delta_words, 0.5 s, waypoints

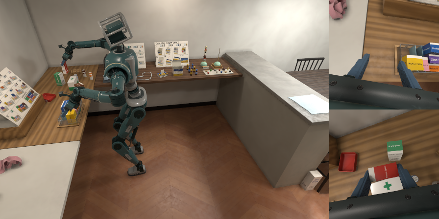R -959 725 1770, -58 81 -4, -6 0 100, 56. L -661 783 1061, -64 77 -1, -2 0 100, 66. Base. Camera 1776, 0 58 81, 100 -1 0

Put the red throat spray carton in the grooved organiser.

R right 0 close 10 L right 0 B493546475
